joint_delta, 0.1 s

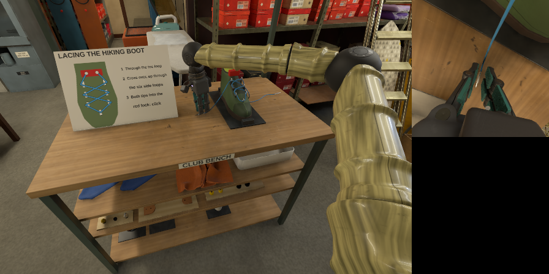R joints 111 43 71 90 -81 -91 129, 826 -281 32, 1 -14 -99, -100 -8 0, 18. Torso joints 412. Camera 130 -31 471, 72 -28 -63, -36 -93 0

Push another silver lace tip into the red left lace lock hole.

R514488474504466481509500
